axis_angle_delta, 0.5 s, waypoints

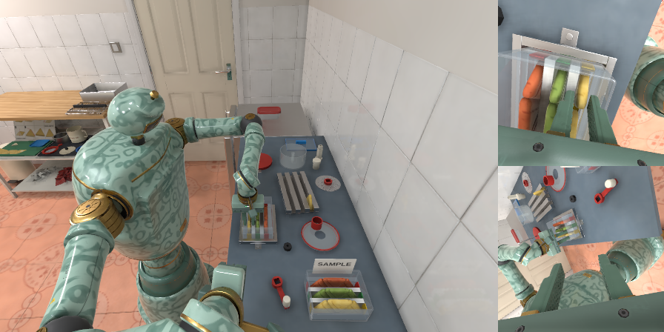R 483 -349 307, -2 71 -71, 0 -71 -71, 46. L 422 20 59, 0 0 -100, -99 -17 0, 19. Base. Camera 574 -596 790, -18 78 -59, 98 20 -4

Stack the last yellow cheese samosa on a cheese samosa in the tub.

right position: 0.0 0.0 0.0
left position: 2.0 1.8 8.2; rotation: -0.95 -0.25 0.17 2.8; gripper: 2.5
base: 0.0 0.0 0.0
